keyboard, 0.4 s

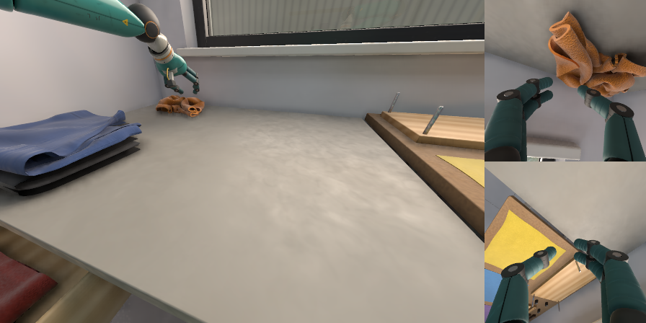R 271 -36 181, 7 97 22, -50 -16 85, 27, tips 0 -23 145, 12 21 147, -12 21 147. L -208 87 665, 12 70 70, -99 16 1, 38, tips 0 28 145, 12 -27 146, -12 -27 146. Base. Head 14 32. Camera 979, 0 52 85, 100 0 0

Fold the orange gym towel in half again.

L> f23 w18 j2
